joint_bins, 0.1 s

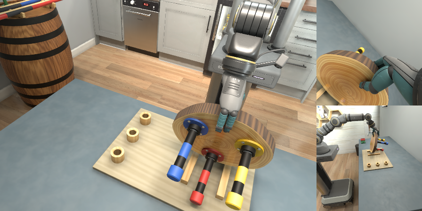R joints -10 55 -17 38 14 61 -1, 676 48 235, -17 0 -98, 98 1 -17, 23, tips 14 18 104, 19 54 106, 4 54 106. Torso joints 574. Base. Camera 1072 46 577, -71 -29 -64, -43 90 6

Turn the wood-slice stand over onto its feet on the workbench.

128 128 128 128 128 128 128 28 128 128 128 128 128 128 128 128 128 128 128 128 128
